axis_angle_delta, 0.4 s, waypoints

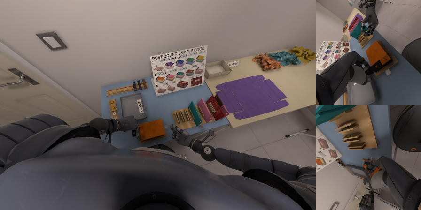R 300 -37 108, 43 89 15, 11 11 -99, 16, tips 15 31 124, 24 62 126, 6 63 125, -10 40 66, -21 39 59. L 234 194 118, 15 8 -98, -47 88 0, 10, tips 15 -28 125, 15 -63 126, 7 -44 68, -10 -41 60, -21 -40 54. Base. Head 13 63. Camera 111 14 736, 44 11 -89, 23 -97 0

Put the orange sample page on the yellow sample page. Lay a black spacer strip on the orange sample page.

right position: 9.8 -2.0 4.5; rotation: -0.40 0.00 0.92 21.8; gripper: 1.7; thumb: 0.0 0.0 0.0; index: 0.0 0.0 0.0; middle: 0.0 0.0 0.0; ring: 0.0 0.0 0.0; little: 0.1 0.0 -0.1
left position: 0.3 -4.5 -0.7; rotation: -0.89 0.38 -0.25 0.1; gripper: 0.0; thumb: 0.1 -0.6 -0.1; index: 0.1 0.6 -0.2; middle: 0.0 0.0 0.0; ring: 0.0 0.0 0.0; little: 0.0 0.0 0.0
base: 0.0 0.0 0.0
